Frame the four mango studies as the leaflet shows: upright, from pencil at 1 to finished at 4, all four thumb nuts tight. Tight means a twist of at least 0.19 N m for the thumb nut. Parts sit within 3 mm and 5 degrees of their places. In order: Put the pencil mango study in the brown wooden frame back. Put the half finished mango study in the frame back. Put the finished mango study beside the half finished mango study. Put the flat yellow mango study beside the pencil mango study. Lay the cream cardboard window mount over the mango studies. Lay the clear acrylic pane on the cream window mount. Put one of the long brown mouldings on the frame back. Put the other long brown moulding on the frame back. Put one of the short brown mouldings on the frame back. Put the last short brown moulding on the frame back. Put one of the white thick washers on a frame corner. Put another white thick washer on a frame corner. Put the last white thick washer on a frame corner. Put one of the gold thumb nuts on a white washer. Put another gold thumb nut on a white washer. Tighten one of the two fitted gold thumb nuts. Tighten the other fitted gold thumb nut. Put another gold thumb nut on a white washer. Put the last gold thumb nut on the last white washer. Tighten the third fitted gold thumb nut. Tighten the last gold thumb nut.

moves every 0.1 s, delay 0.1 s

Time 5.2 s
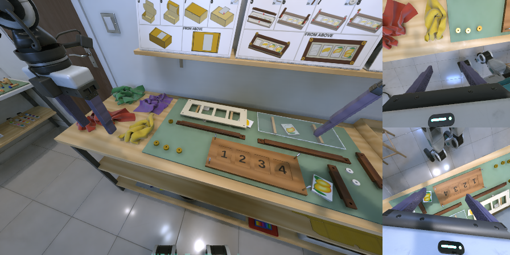C546 R591567291478597506437482576128e639526224 L433574318500600500596500471090e380519266 E500546

R495510509492526509500e503523509
R491511510491525508500e503521513
R489511511490524507500e501522514
R487509512490524507500e500521518
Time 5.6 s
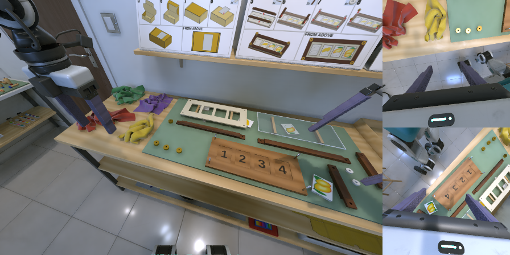C546 R589572294468594505475486596128e640536227 L432574318500600500596500471090e380519266 E500546

R484509512489523506500e499522523
R483508513488522504500e497510523 Le500500499
R482506514488521502500e497504524
R480505515487523500500e495500527 Le500501500
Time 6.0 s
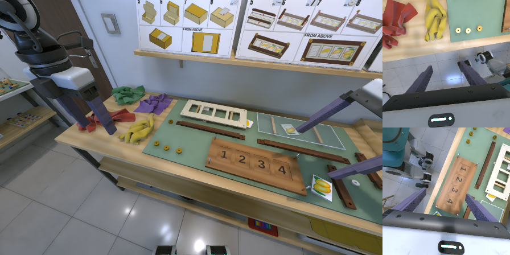C546 R583576299461592502508501600128e639544236 L432574318500600500596500471090e379519266 E500546

R481504514488521498500e495497527
R483503513490519497500e494495525
R485502512491519495500e493493525
R487501511492519493500e492489523 Le500500500
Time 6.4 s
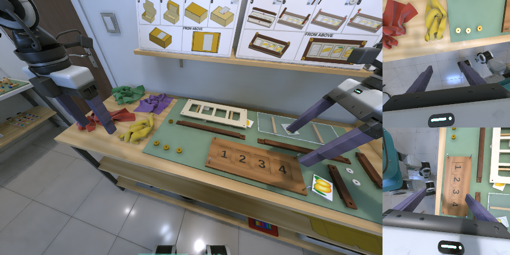C546 R575578306463593498539518590128e637543248 L433574318500600500596500471090e380519266 E500546

R490500511493519492500e491486520
R493499511494519492500e491485519
R495499510495518491500e491482517
R497498509496517491500e491482515
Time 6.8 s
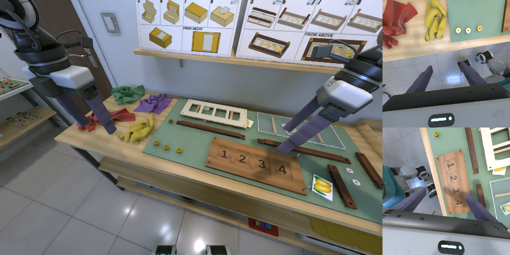C546 R570578311473596496565521573128e633538258 L433574318500600500596500471090e380519266 E500546

R499497509498517491500e492481511
R502497508499516491500e492481509
R503496507500515491500e492482508
R504495507500513492500e493483506
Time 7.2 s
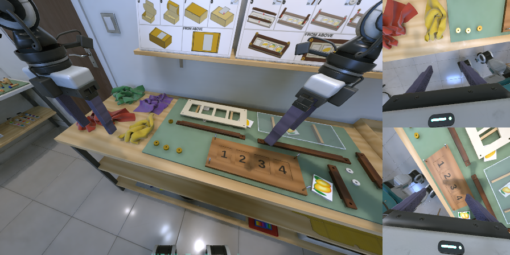C546 R570577314486599497584514553128e629529264 L432574318500600500596500471090e380519266 E500546

R504496506500512493500e494485504
R504496505501511494500e495488503
R504496504501508495500e496490502
R504497503501506497500e497492501
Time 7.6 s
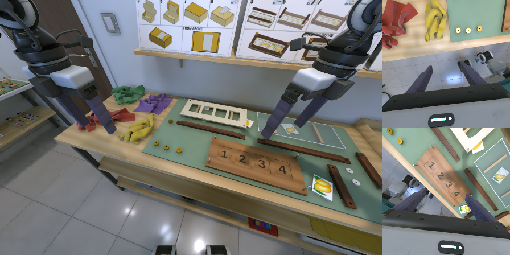C546 R571575317496600499593504536128e626523266 L433574318500600500596500471090e380519266 E500546

R503498502501504498500e498495500
R501499501500502499500
R500500500500501499500
hold
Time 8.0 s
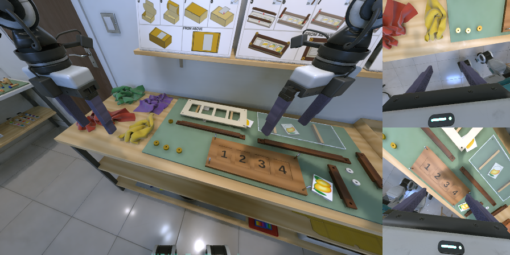C546 R573574318500600500596500530128e625520266 L432574318500600500596500471090e380519266 E500546

hold
hold
R500503500 L500504500
R500511500e500510500 L500511500e500509500
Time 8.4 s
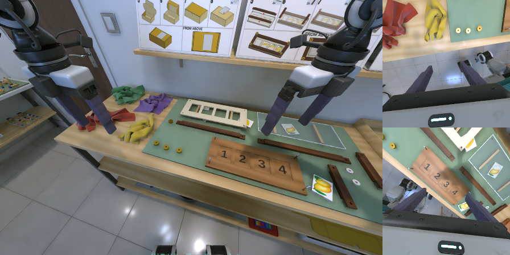C546 R572574318500600500596500529128e625520266 L433574318500600500596500471090e380519266 E500546

R500520500e500519500 L500519500e500518500
R500524500e500523500 L500523500e500523500
R500523500e500522500 L500523500e500522500
R500520500e500521500 L500520500e500521500
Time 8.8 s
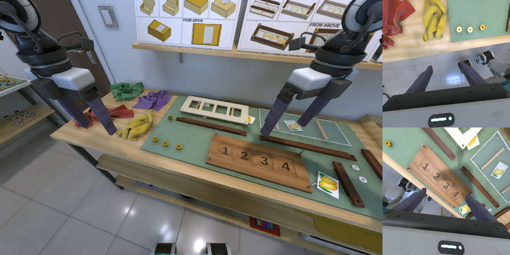C546 R572575318500600500596500529128e625520266 L433575318500600500596500471090e379518266 E500546

R500513500e500516500 L500513500e501516500
L500505500
hold
hold
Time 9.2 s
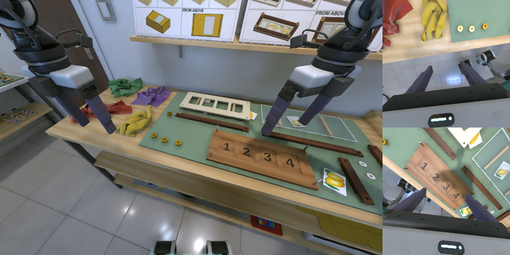C546 R572574318500600500596500529128e625520266 L433574318500600500596500471090e380519266 E500546

hold
hold
B500500499
B500500495
B500500489
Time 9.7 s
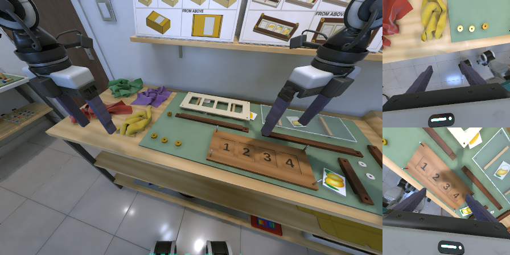C546 R572574318500600500596500529128e625520266 L433574318500600500596500471090e380519266 E500546

B500500483
B500500476
B500500470
R501500500 B500500464
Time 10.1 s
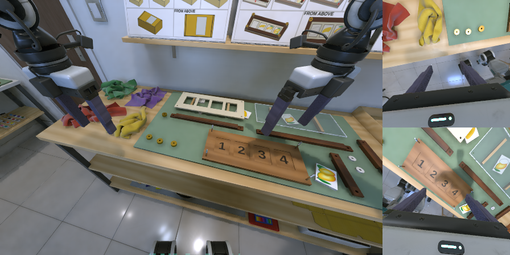C546 R573574318500600500596500529128e625520266 L433574318500600500596500471090e380519266 E500546

L501500501 B500500458
B500500453
B500500448
B500500442
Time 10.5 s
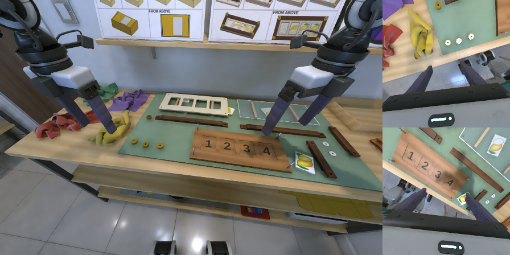C546 R573574318500600500596500529128e625520266 L433574319500600500596500471090e380519267 E500546

B500500437
R501500499 B500500433
B500500430
B500500427
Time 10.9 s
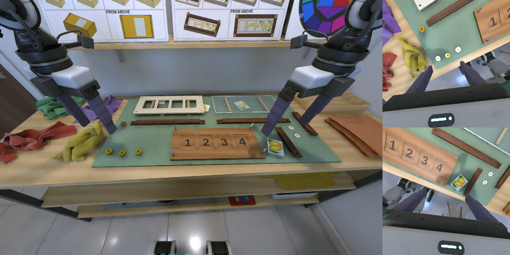C546 R573574318500600500596500529128e625521266 L433574319500600500596500471090e380519267 E500546

L501500500500501500500 B500500424
B500500421
B500500418
B500500417
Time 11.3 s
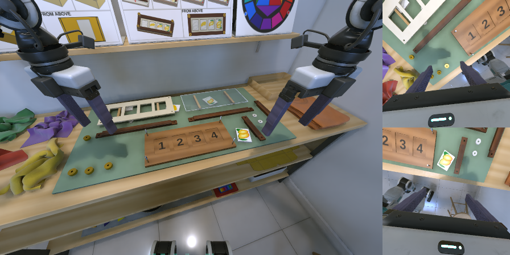C546 R573574318500600500596500529128e626521266 L433574319500600500595500470090e380519267 E500546

B500500416
B500500415
B500500415
B500500416
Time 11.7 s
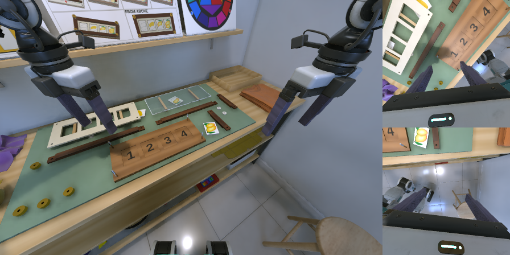C546 R573574318500600500596500529128e626521266 L433574319500600500595500470090e380519267 E500546

B500500417
B500500418
B500500420
B500500422
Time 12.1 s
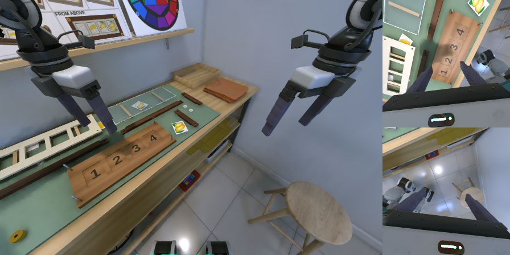C546 R573574318500600500596500529128e626521266 L433574319500600500595500470090e380519267 E500546

B500500425
B500500428
B500500432
B500500436
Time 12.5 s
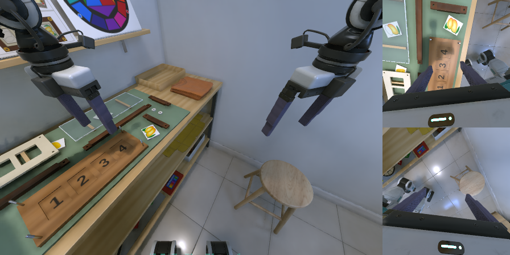C546 R573574318500600500596500529128e626521266 L433574319500600500595500470090e380519267 E500546

L499500500 B500500441
B500500445
B500500450
B500500456
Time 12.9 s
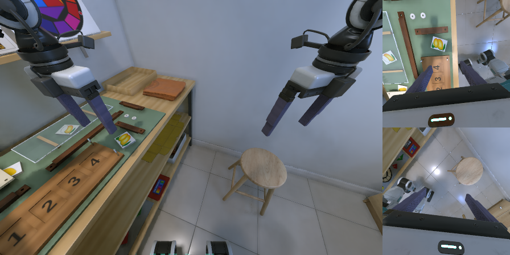C546 R573574318500600500596500529128e626521266 L433574319500600500595500470090e380519267 E500546

R499500501 B500500462
B500500468
B500500474
L499500499 B500500480
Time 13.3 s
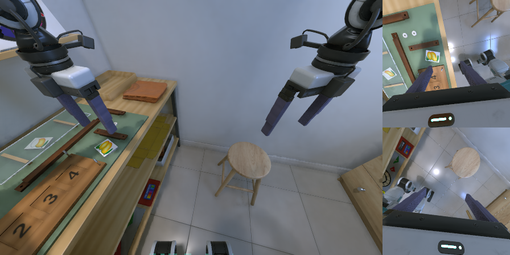C546 R573574318500600500596500529128e625520266 L433574319500600500595500470090e380519267 E500546

B500500486
R499500500 L499500500500499500500 B500500492
B504500498
L500500500 B517500500
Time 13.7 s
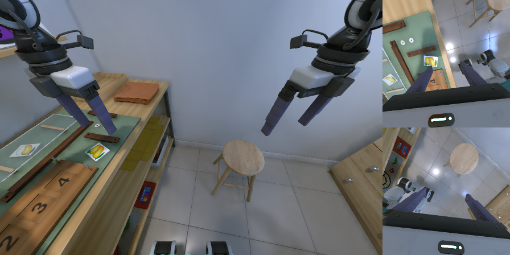C546 R573574318500600500596500529128e625520266 L432574318500600500595500470090e380519267 E500546

B533500500
B544500499
B546500499
B538500499
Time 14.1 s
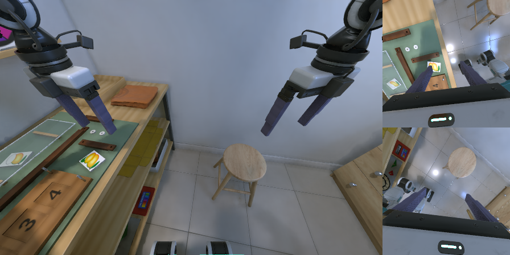C546 R572574318500600500596500529128e625520266 L433574318500600500596500471090e380519266 E500546

B523500500
B507500501
B499500506
B498500514
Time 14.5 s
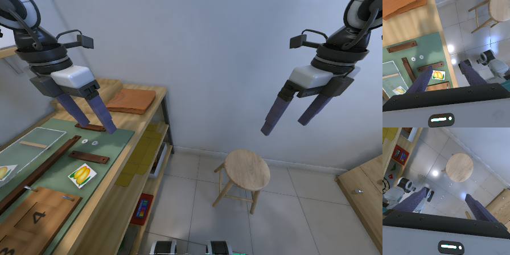C546 R572574318500600500596500529128e625520266 L433574318500600499596500471090e380519266 E500546

B499500522
L499501500 B500500529
R499500500 L499500499 B501500536
B501500543
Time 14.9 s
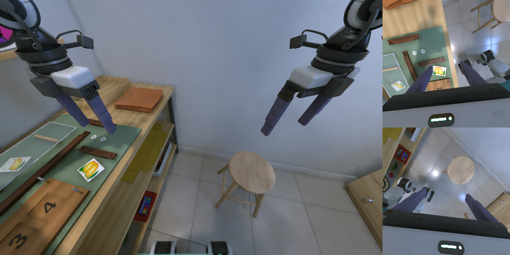C546 R572574318500600500596500529128e625520266 L432574318500600500596500471090e380519266 E500546

B500500550
B500500556
B500500562
R499500501 L499500500 B500500567
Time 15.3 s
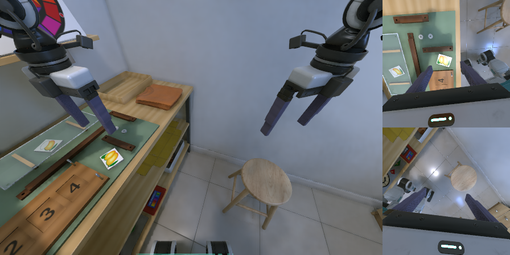C546 R572574318500600500596500529128e625520267 L432574318500600500596500471090e380519266 E500546

B500500571
B500500574
B500500577
B500500580
